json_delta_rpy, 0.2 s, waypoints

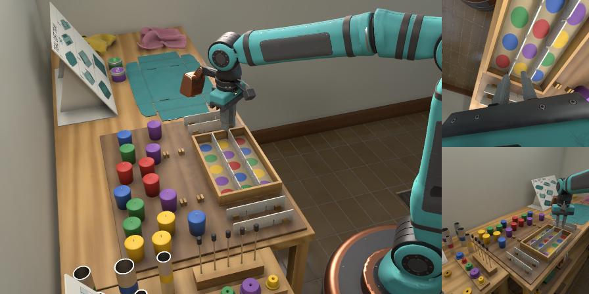R 608 -207 90, 0 0 -100, 52 86 0, 22. Camera 538 885 827, 7 -80 -60, -100 -8 -1

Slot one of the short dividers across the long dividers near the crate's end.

{"arm": {"position": {"x": 15.0, "y": -29.6, "z": -0.3}, "rotation": {"roll": -0.5, "pitch": -0.4, "yaw": 12.0}}}
